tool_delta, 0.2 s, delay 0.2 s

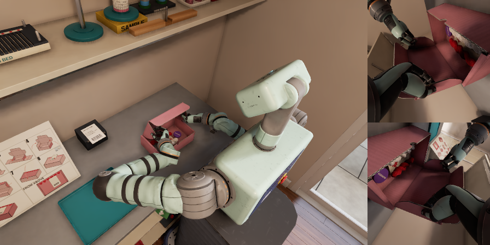R 97 854 847, -44 39 81, -89 -11 -44, 0, tips 12 32 103, 16 42 104, 4 44 104. L -56 854 707, -77 39 51, -51 12 -85, 0, tips 12 -34 103, 19 -43 104, 3 -46 104. Base. Camera 1017, 8 73 68, 99 -10 0

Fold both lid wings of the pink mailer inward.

R544485494486477501500t504519492i501488494m500493496 L544514494515477500500t504481491i497513493m500502499 B500500500
